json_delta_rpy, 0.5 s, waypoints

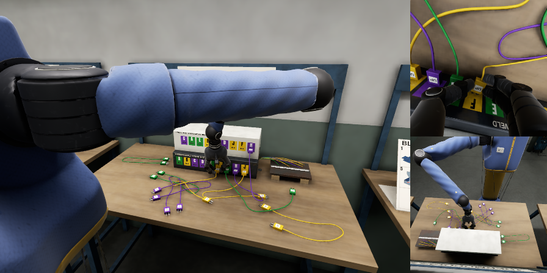R 793 -316 47, 34 1 -94, -22 97 -7, 15, tips 0 -20 175, 15 17 177, -15 18 177. Base. Camera -222 -562 667, 88 27 -38, 29 -96 -2

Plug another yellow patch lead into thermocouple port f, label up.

{"arm": {"position": {"x": 5.2, "y": -3.8, "z": 3.9}, "rotation": {"roll": 0.0, "pitch": 4.5, "yaw": 5.6}, "grip": 0.00, "thumb": {"thumb_x": 0.0, "thumb_y": 25.5, "thumb_z": -12.0}, "index": {"index_x": 0.0, "index_y": -20.0, "index_z": -8.3}, "middle": {"middle_x": 0.0, "middle_y": -20.9, "middle_z": -8.5}}, "base": {"forward": 0.1, "left": 0.0, "turn_left": 0.0}}
